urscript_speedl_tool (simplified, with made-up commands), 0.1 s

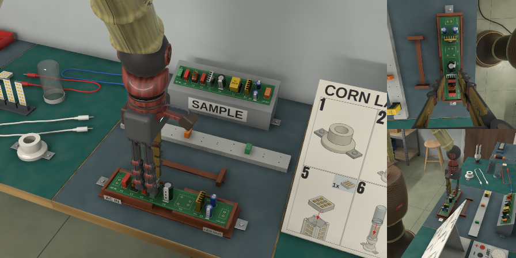R -71 594 585, 0 100 -1, -35 -1 -94, 35. Camera 1520, 1 63 78, 100 -2 0

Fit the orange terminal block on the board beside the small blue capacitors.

speedl(in_tool([-0.002, -0.057, -0.078, 0.00, 0.00, 0.00]), a=5)
rq_move(187)
